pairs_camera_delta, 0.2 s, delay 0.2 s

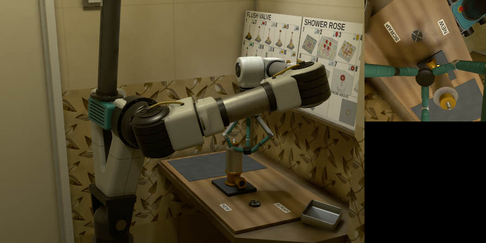R 212 117 1684, 1 96 27, -78 -16 60, 29, tips 0 -20 167, 18 10 167, -19 11 167. Camera 727, -2 -96 -27

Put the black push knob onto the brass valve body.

position x=-36 y=-59 z=+48 rotation rx=+0.2 ry=-0.1 rz=+0.1 grip=-15 thumb thumb_x=+0 thumb_y=+6 thumb_z=-2 index index_x=-7 index_y=-4 index_z=-3 middle middle_x=+8 middle_y=-3 middle_z=-3
